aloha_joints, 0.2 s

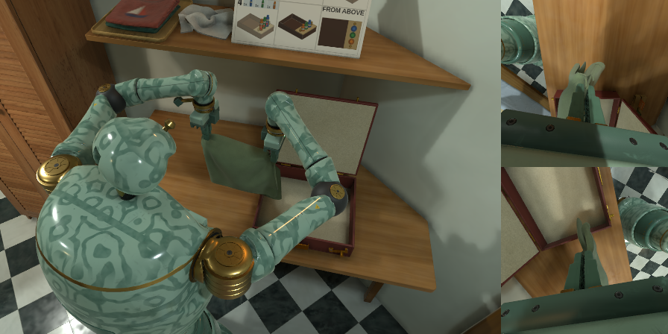R joints 88 27 -68 90 137 -140 15, 499 -133 357, 1 0 -100, -99 -17 -1, 4. L joints 96 27 -79 94 137 -127 27, 476 112 358, 0 0 -100, 100 9 0, 4. Torso joints 394. Base. Camera -224 -435 1184, 59 32 -75, 49 -87 1
[1.672, 0.475, -1.374, 1.635, 2.397, -2.223, 0.471, 0.03, 1.537, 0.467, -1.179, 1.565, 2.399, -2.443, 0.260, 0.03, 0.394, 0.000, 0.000, 0.000]

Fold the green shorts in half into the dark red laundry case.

[1.675, 0.473, -1.378, 1.635, 2.400, -2.225, 0.476, 0.00, 1.538, 0.471, -1.178, 1.568, 2.401, -2.444, 0.259, 0.00, 0.394, 0.017, -0.059, 0.035]
